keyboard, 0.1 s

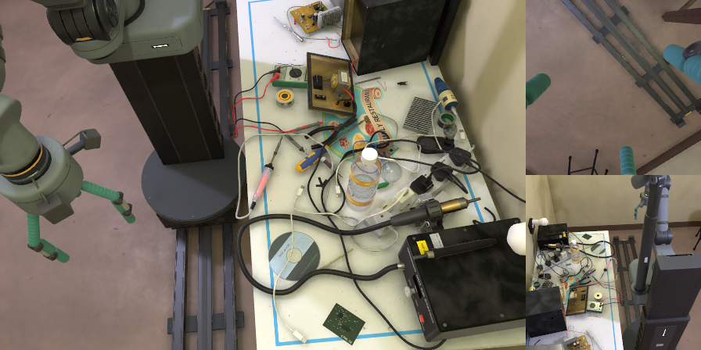R -361 649 312, 0 100 2, 100 0 6, 127. Base. Camera 1671, -8 85 52, 100 9 0

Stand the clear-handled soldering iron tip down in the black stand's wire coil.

> d15 f7 w10 i2 e3 j1 x40
